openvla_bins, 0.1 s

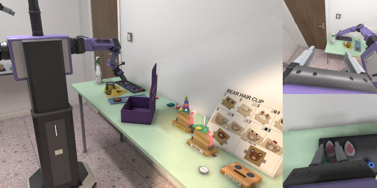R -166 -145 2193, 48 62 63, 61 28 -74, 33. L -913 -577 1616, 66 25 70, 59 41 -70, 94. Base. Camera 647, 0 -94 -34

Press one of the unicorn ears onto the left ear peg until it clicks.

132 130 122 128 115 123 78 128 128 128 128 128 128 255 128 128 128
